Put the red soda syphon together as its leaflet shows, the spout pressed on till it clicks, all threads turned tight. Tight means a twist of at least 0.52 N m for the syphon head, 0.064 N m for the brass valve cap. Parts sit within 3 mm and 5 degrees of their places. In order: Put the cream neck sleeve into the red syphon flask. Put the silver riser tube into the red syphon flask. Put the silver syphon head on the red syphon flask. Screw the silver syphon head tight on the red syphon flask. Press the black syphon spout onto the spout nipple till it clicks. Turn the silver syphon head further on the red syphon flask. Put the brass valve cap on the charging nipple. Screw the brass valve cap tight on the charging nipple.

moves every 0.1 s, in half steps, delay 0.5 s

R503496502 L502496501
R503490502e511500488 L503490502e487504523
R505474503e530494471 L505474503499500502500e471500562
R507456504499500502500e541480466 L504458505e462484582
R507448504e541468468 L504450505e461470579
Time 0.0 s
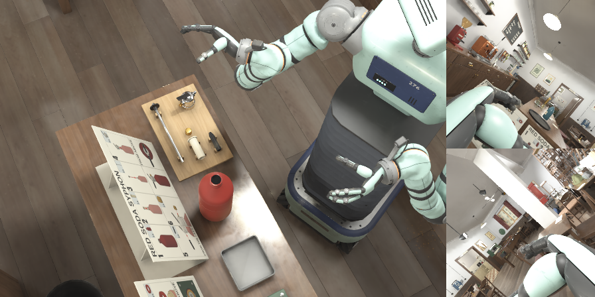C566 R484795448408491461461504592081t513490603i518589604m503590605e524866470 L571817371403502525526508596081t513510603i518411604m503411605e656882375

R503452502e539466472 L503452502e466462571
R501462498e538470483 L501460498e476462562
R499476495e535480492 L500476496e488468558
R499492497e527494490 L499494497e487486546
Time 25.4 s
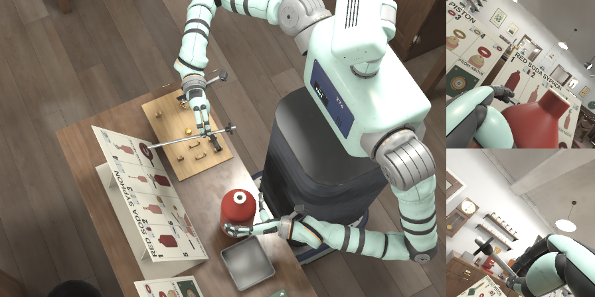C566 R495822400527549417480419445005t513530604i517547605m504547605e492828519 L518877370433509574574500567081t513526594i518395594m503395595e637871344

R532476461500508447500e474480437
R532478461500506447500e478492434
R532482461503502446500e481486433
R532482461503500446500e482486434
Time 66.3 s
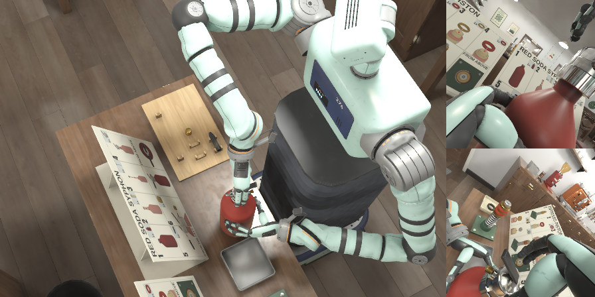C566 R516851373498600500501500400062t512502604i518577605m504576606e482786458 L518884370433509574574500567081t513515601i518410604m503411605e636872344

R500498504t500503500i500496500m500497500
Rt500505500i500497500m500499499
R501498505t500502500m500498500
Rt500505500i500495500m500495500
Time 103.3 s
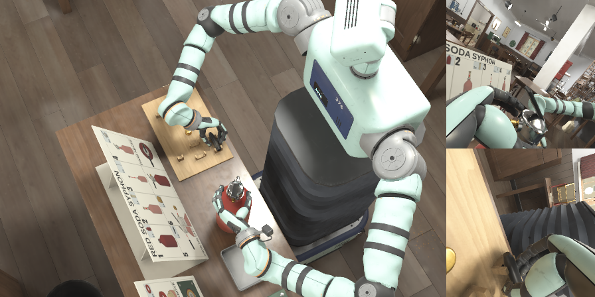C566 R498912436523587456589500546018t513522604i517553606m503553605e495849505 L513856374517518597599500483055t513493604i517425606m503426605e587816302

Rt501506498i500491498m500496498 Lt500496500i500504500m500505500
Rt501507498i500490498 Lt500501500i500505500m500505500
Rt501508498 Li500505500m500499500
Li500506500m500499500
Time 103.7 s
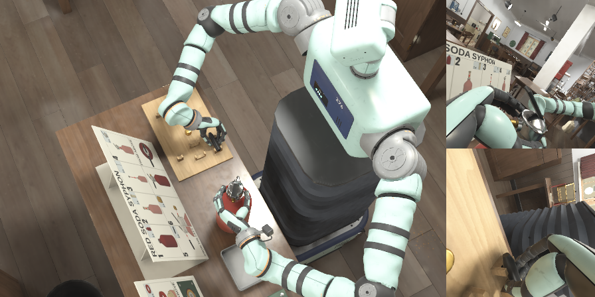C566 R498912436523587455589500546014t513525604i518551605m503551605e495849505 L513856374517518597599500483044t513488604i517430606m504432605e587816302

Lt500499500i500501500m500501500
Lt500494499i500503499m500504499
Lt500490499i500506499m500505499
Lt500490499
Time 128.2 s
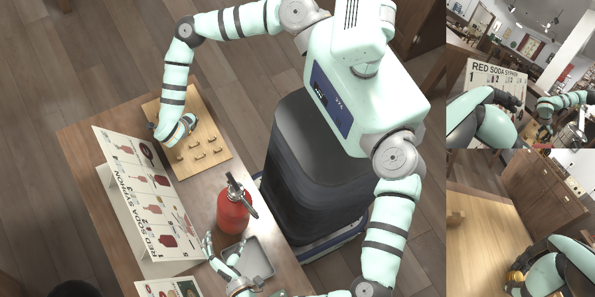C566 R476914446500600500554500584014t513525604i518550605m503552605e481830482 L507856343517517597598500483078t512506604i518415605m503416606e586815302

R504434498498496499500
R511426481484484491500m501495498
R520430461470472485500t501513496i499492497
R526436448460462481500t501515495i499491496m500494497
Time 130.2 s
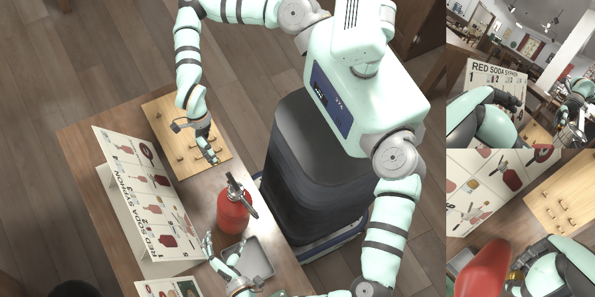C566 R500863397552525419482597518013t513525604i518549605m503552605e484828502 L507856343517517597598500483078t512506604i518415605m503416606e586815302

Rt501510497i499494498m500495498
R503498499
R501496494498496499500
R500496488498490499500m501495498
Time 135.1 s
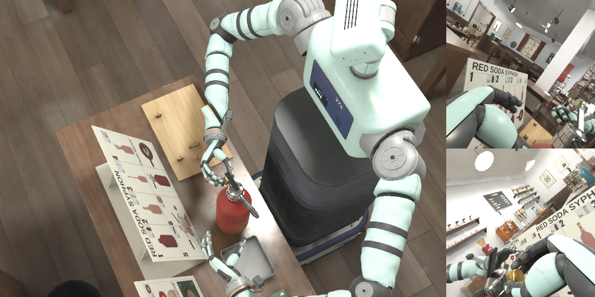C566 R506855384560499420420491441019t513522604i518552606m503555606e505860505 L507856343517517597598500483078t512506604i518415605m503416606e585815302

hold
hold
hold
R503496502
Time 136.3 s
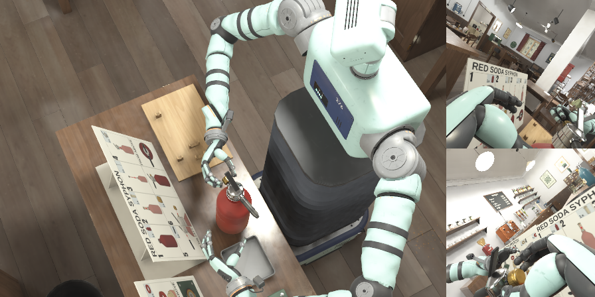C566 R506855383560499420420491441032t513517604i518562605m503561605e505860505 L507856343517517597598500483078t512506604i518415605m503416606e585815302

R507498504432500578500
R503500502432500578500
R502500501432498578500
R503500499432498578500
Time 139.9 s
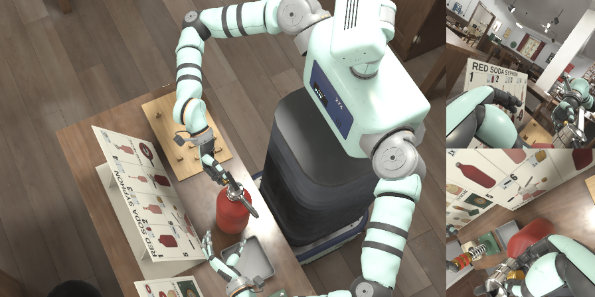C566 R505856383565499424499600498013t513526604i517550605m503553606e484836489 L507856343517517597598500483078t512506604i518415605m503416606e586815302

R505496503568498422500
R505494503568500422500t501516495
R505494503568500422500
R505494503566500422500
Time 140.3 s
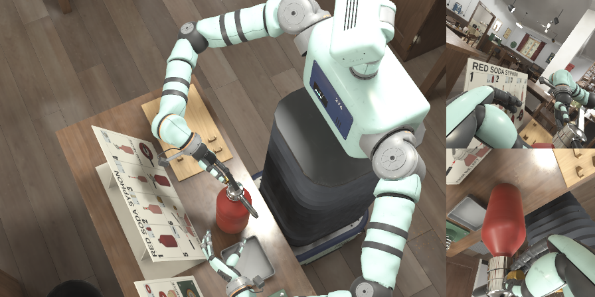C566 R505857383565500424553572545013t513526604i518550605m503554606e483835476 L507856343517517597598500483078t512506604i518415605m503416606e586815302

R504494505566500422500
R504494505567500421500
R504494505566500422500
R504494505566500422500
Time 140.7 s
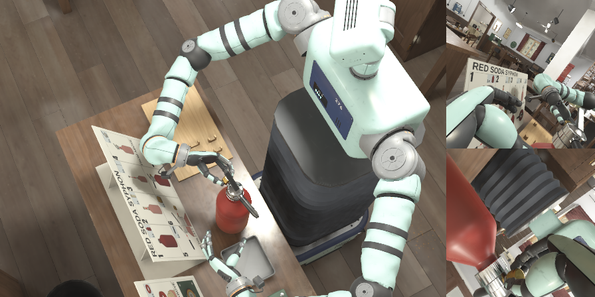C566 R506857383565500424576499565013t514526604i519550605m503553606e487840466 L507856343517517597598500483078t512506604i518415605m503416606e586815302

R502494504568500422500
R502494504567500423500t499517494
R502494504566500422500
R501496503567502421500
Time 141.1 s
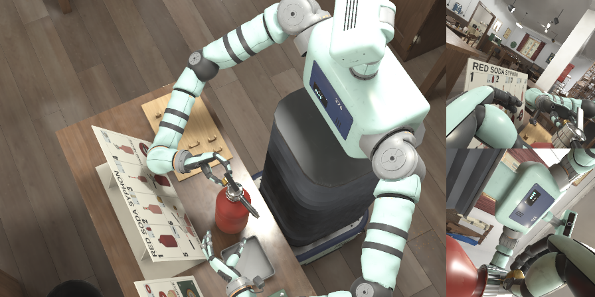C566 R506856383565500424553428545013t515526605i519549605m503552605e492850468 L507856343517517597598500483078t512506604i518415605m503416606e586815302

R501496503568502422500
R501496503567500423500e494478566
R502496501567500423500
R503496499567500423500
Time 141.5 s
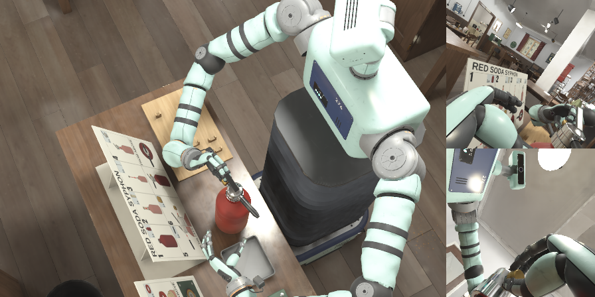C566 R506856383565500424498400498012t514526605i519548605m503552606e496856482 L507856343517517597598500483078t512506604i518415605m503416606e586815302

R500498500570500423500t501516495i499493498
R503500502551500444500t500508498i499496499m500496499
R506498501522500478500t499500500i500499500m499500500
R504498500t500498500i500500499m500501500
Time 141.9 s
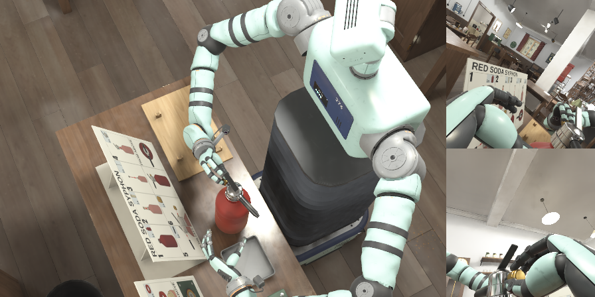C566 R506855383565499424443433452012t512526604i519548605m503553606e495852497 L507856343517517597598500483078t512506604i518415605m503416606e585815302

Rt500498500i500501499
Rt500498499i500501499m501502499
Rt500497500i500502500m500503500
Rt500493500i500510500m500508499
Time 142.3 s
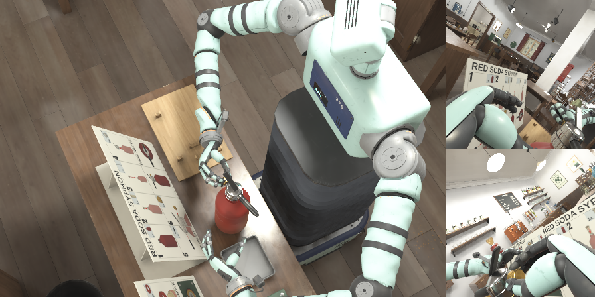C566 R506855383565499424424491436013t513526604i519550606m503554606e496850504 L507856343517517597598500483078t512506604i518415605m503416606e585815302

Ri499511500m500506499
Ri498508500m500503499
Ri499502500
hold
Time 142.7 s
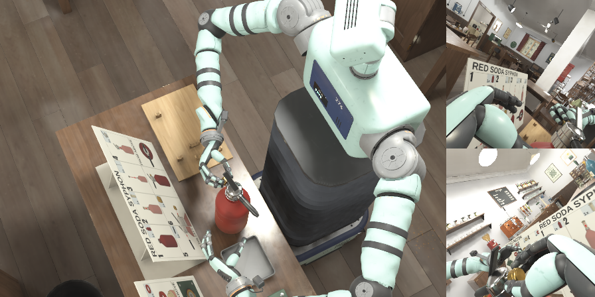C566 R506855383565500424424491435018t513524604i519552605m503556606e496851504 L507856343517517597598500483078t512506604i518415605m503416606e586815302

hold
R502498504494500506500
R504498505471508534500
R506496506449516565500m500499500
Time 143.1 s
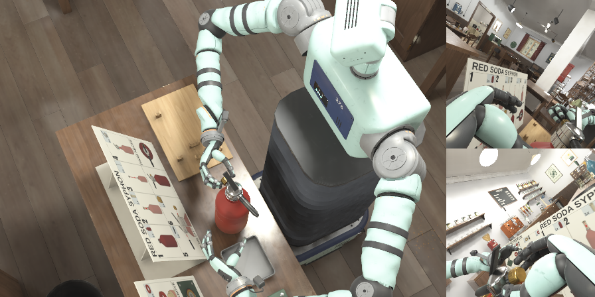C566 R506855383565500424424491435033t513517604i518562605m503562605e496851504 L507856343517517597598500483078t512506604i518415605m503416606e585815302

R507498504438514580500
R505500503436506583500
R505500503438500584500
R503500502439498585500
R503502502440498583500
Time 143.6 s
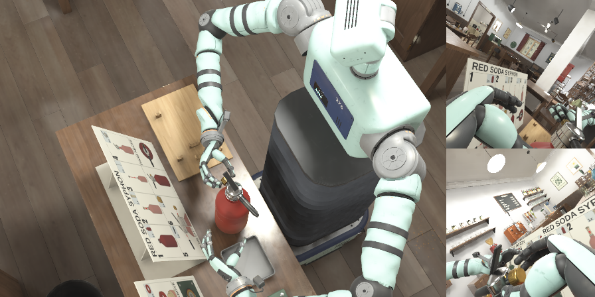C566 R506855383562500421425468442032t513517604i518562605m503562605e499855502 L507856343517517597598500483078t512506604i518415605m503416606e585815302

R503500502440500583500
R503500502439500585500
R502500501439498585500
R500500500439498585500
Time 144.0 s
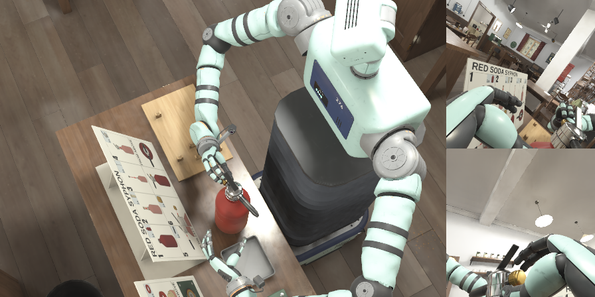C566 R507855384558500418465409476032t513517604i518562605m503561605e499858490 L507856343517517597598500483078t512506604i518415605m503416606e585815302

R500498500439500585500
R500498500439500585500
R500498500439498585500
R499496502439498585500e468448500
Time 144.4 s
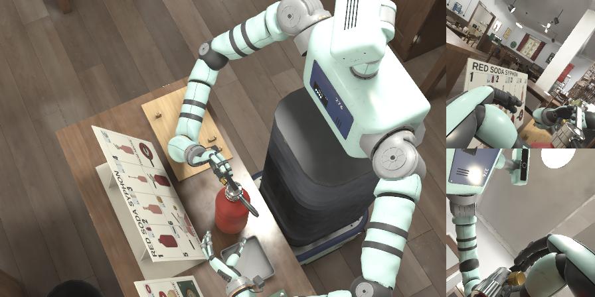C566 R507856384558500418528406520032t513517604i518562605m503561605e495855477 L507856343517517597598500483078t512506604i518415605m503416606e586815302

R499496502440500583500
R499496502440500583500
R499496502439500585500
R499494502439500585500
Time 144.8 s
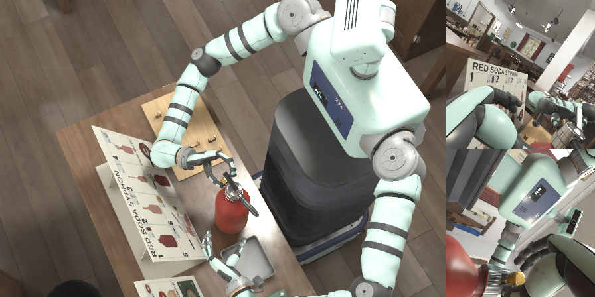C566 R507857383558499418575460553032t513517604i518562605m503561605e489846471 L507856343517517597598500483078t512506604i518415605m503416606e586815302

R499494502440500583500
R499494502441500582500
R499496502441502582500
R501496503439502582500
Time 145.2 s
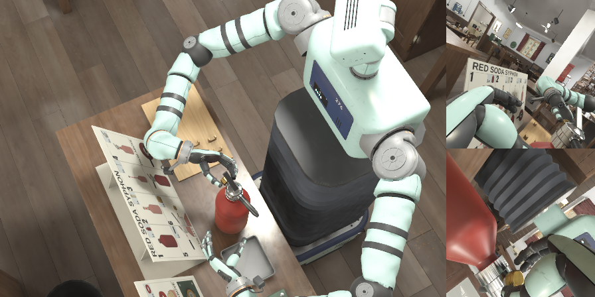C566 R506857383558499419575539554032t513517604i518562605m503561605e484838477 L507856343517517597598500483078t512506604i518415605m503416606e586815302

R501494503443500575500t500503500i500498500m500498500
R501494503467500546500t500505500i500496500m500496500
R502496504489502515500m500496500
Rt500504500i500496500m500496500
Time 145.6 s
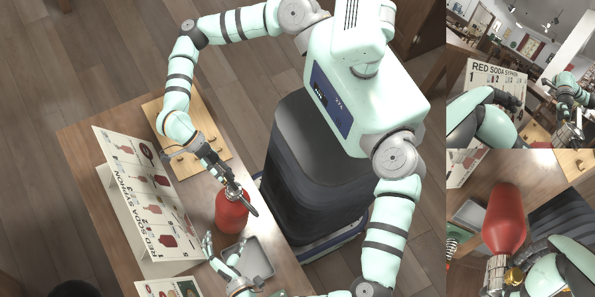C566 R506857383559500419529593521032t513517604i518562605m503561605e484835488 L507856343517517597598500483078t512506604i518415605m503416606e586815302

Rt500504500i500496500m500496500
R502498501t500504500i500496500m500496500
Rt500504500i500501500m500496500
Rt500504500m500496500
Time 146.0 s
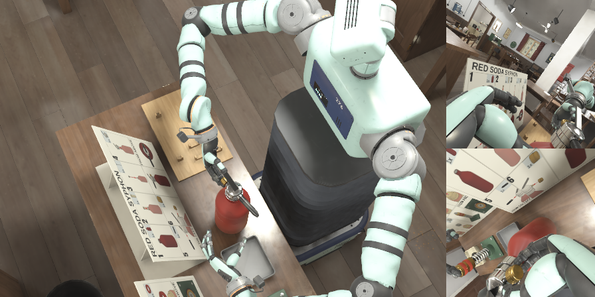C566 R506856383559500419485598489026t513520604i518559605m503559605e485836495 L507856343517517597598500483078t512506604i518415605m503416606e586815302

Rt500499500m500498500
Rt500504499i499496500m500499500
Rt500508498i499493499m500498499
Rt500507498i500494499m500499499
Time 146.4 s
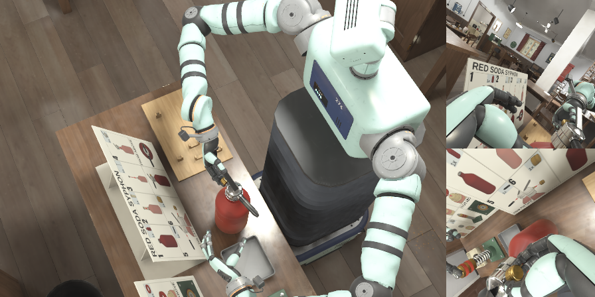C566 R506856383558500419485598489018t513524604i518556605m503554605e485837495 L507856343517517597598500483078t512506604i518415605m503416606e586815302

R502498501504500493500t501508498m501498499
R502500501525500464500t501509497i500494498
R502502501550500434500t501510497m500497499
R502502501560498419500t502512496i499493498
R502500501561498415500t503515495
R502500504562500416500t503518494
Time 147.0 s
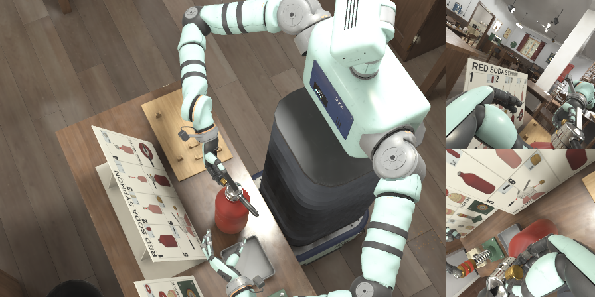C566 R506856383558500419486598489015t513526604i518556605m503553605e485837495 L507856343517517597598500483078t512506604i518415605m503416606e586815302

R504502505562500416500t504518494i500494498
R504502505561500415500t504517494
R506502506560498417500t505517495
R507502504561498418500
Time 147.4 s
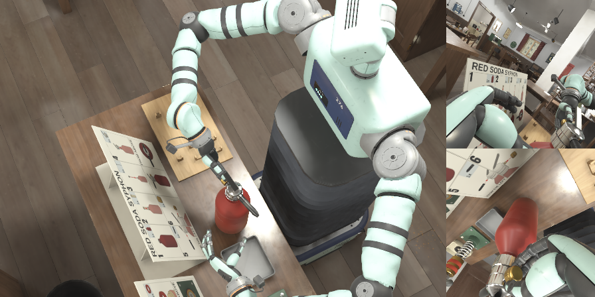C566 R506856383558499419535590525015t511524604i518553604m503551604e483835485 L507856343517517597598500483078t512506604i518415605m503416606e585815302

R506500501562500416500t506517495m501497499
R506500501562500416500
R507500504562500416500
R507500504561500415500
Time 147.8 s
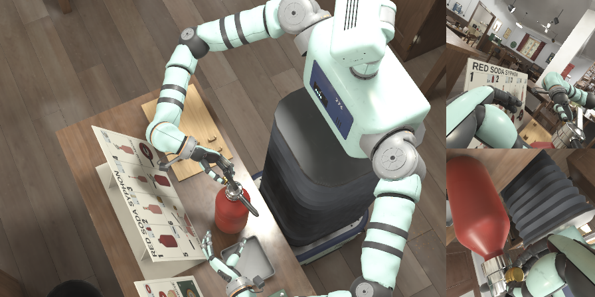C566 R506856383558499419577532555014t510525604i518553604m503551604e485838474 L507856343517517597598500483078t512506604i518415605m503416606e586815302

R505498503560500417500t505514495i499491498m500496498
R505498503560500417500
R505496503561500415500
R503494502561500415500
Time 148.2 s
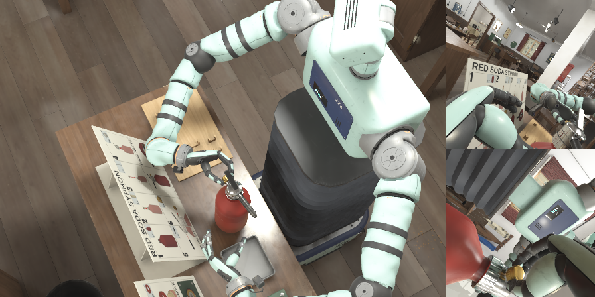C566 R506856383558500419572454552014t511527604i518555605m504552605e490847471 L507856343517517597598500483078t512506604i518415605m503416606e586815302

R501494503561500415500
R500494504562500413500
R500492504562502413500m500499500
R501492503561502415500
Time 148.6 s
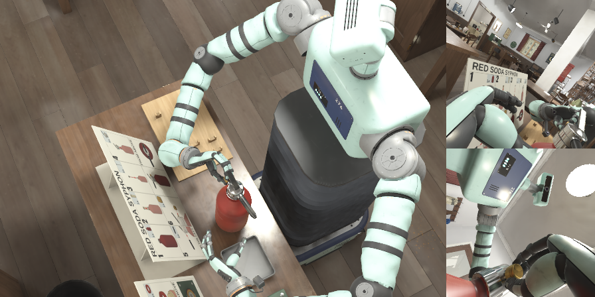C566 R507856383558500419524404517014t514527604i518556605m504551604e496856480 L507856343517517597598500483078t512506604i518415605m503416606e586815302

R501492503561500415500
R501494503561500415500
R503494502557500422500t504512496i500495498m500499499
R506494506534498453500t501504499i500498499m500499499
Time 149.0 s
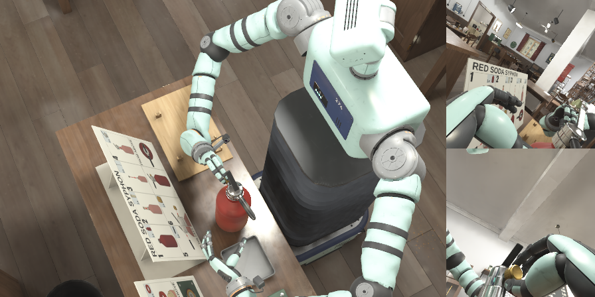C566 R507856383559500419460413471014t513525604i518554605m503550604e499858495 L507856343517517597598500483078t512506604i518415605m503416606e586815302

R506494506512498484500t500499500i500499500m501500500
Rt500498500i500501500m500501500
Rt501498500m500502500
Rt501498500i500503500m500502500
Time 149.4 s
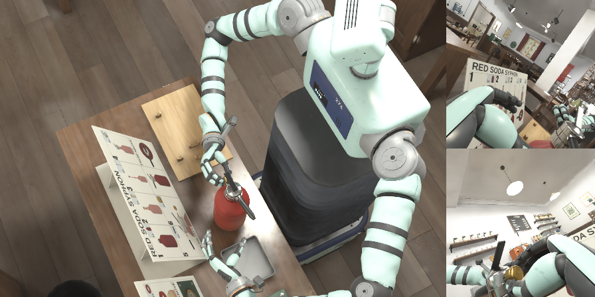C566 R506856383558500418421474444014t512526604i518554605m503551604e505860504 L507856343517517597598500483078t512506604i518415605m503416606e586815302

Rt501495500i500506500m500507500
Rt501494500m500508500
R502498501t501496500
hold
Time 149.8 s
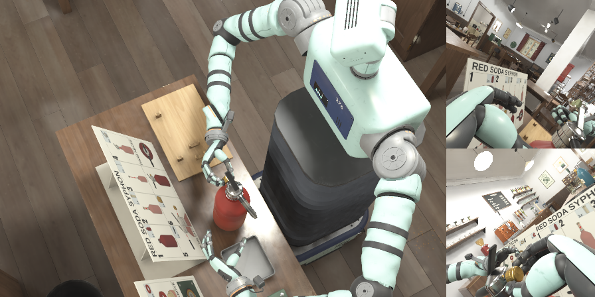C566 R506855383559500419419491441018t511523604i518555605m503553604e507862505 L507856343517517597598500483078t512506604i518415605m503416606e585815302

hold
hold
hold
R497498510475504536500
